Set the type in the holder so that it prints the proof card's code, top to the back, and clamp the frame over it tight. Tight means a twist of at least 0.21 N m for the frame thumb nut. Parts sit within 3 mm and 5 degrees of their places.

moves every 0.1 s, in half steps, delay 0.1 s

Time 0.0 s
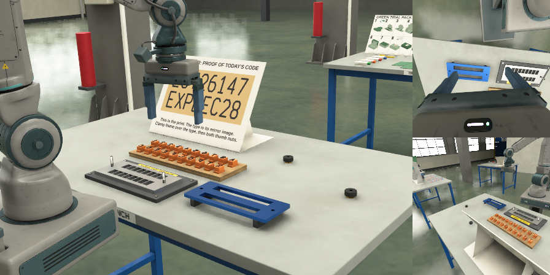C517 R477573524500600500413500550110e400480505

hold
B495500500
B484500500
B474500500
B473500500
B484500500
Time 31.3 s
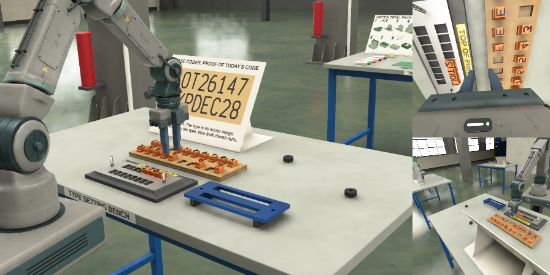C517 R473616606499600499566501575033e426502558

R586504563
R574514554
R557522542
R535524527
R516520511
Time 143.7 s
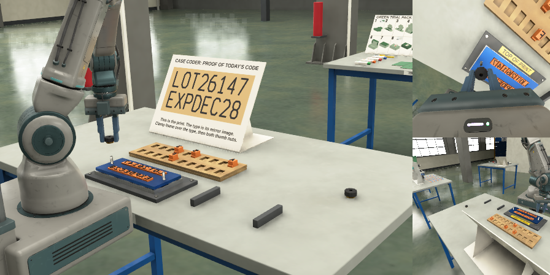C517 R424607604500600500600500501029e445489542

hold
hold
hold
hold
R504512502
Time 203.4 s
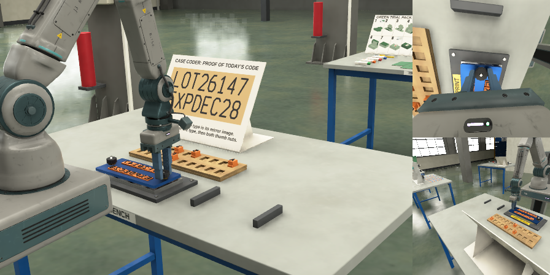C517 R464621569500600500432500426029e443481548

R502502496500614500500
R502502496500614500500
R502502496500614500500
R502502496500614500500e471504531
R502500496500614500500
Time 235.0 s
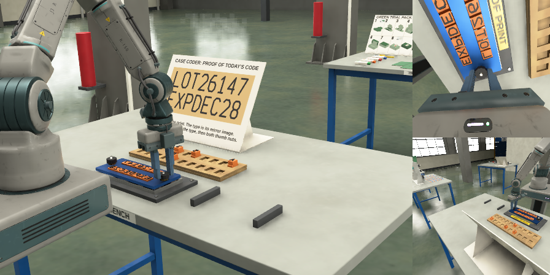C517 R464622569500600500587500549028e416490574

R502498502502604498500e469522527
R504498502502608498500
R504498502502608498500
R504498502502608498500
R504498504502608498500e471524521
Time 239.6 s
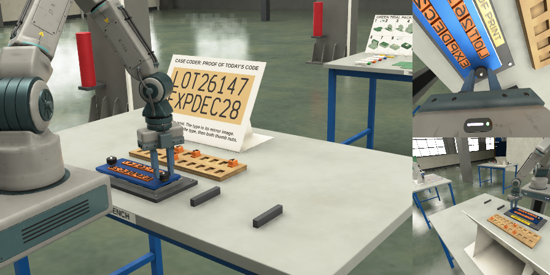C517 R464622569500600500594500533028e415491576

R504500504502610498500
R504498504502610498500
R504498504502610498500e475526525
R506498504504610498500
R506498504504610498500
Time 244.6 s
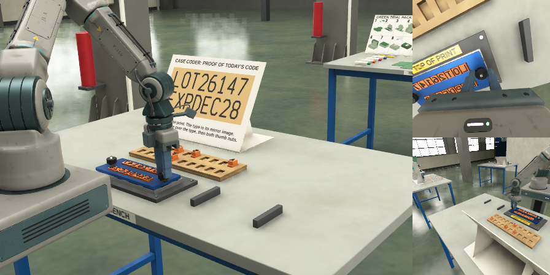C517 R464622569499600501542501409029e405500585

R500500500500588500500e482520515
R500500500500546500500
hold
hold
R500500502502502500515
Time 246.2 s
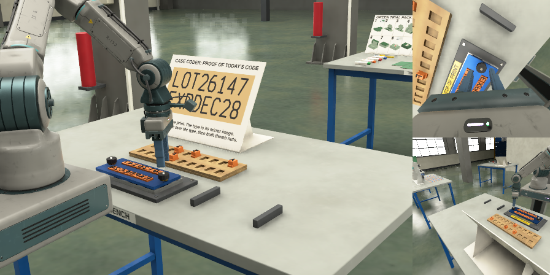C517 R464611569500600501485501401039e397497582

R479410483498500500510e420514495
R477430483e438512494
R481454483e460506493
R488472488e478504495
R494488494e492502498
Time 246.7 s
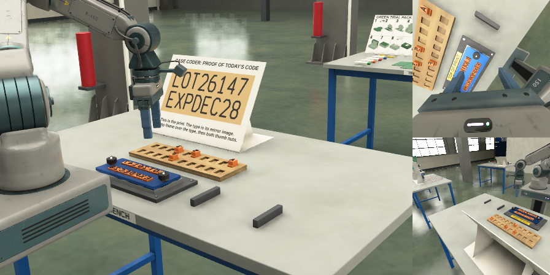C517 R459591564501600500484500401080e380497579

Re498502500
hold
hold
hold
hold
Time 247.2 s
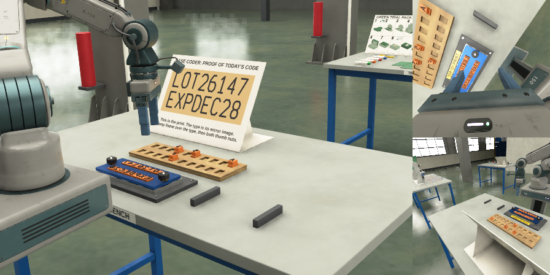C517 R459589563500600500484500401080e378497578

hold
hold
hold
hold
hold
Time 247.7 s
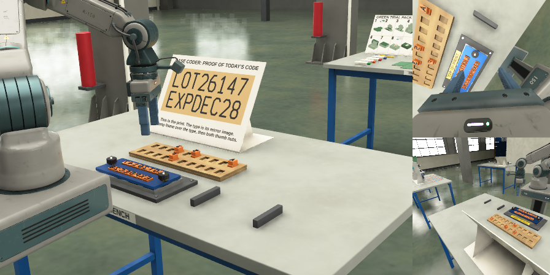C517 R459589563500600500484500401080e378497578

done
